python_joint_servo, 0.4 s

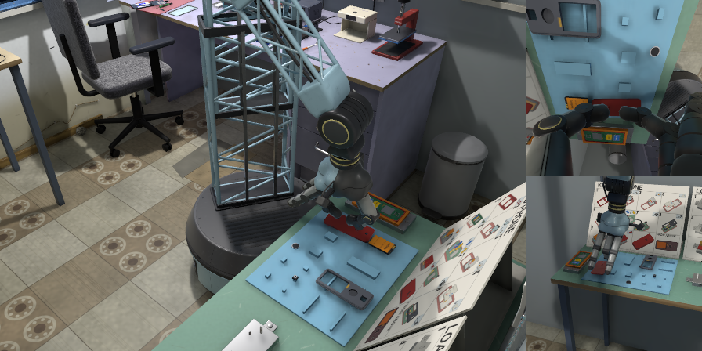R joints 30 79 40 93 116 -38 6, 709 22 71, -7 13 -99, -81 -58 -2, 14, tips 0 -20 158, 30 122 159, 0 17 160, -30 123 159. Torso joints 789. Camera 1421 -356 798, -77 20 -61, 26 97 0
arm.servo_j([0.525, 1.382, 0.694, 1.620, 2.021, -0.655, 0.103])
arm.gripper.move(0.014)
arm.move_thumb(0.000, -0.020, 0.158)
arm.move_index(0.030, 0.122, 0.159)
arm.move_middle(0.000, 0.017, 0.160)
arm.move_ring(-0.030, 0.123, 0.159)
torso.move(0.789)

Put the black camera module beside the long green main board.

arm.servo_j([0.546, 1.388, 0.659, 1.482, 2.018, -0.705, -0.004])
arm.move_index(0.030, 0.125, 0.157)
arm.move_middle(0.000, 0.018, 0.160)
arm.move_ring(-0.030, 0.124, 0.157)
